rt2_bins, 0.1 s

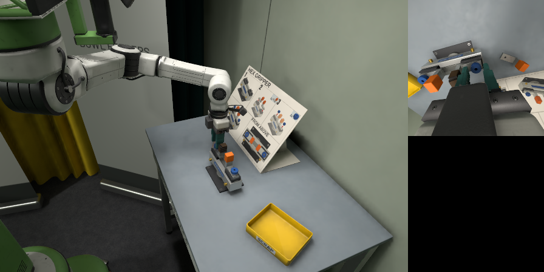R 759 245 121, 0 0 -100, -20 98 0, 34. Base. Camera 613 -541 760, 9 79 -61, 99 -11 1

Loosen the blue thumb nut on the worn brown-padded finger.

0 128 128 125 128 128 128 163 128 128 128
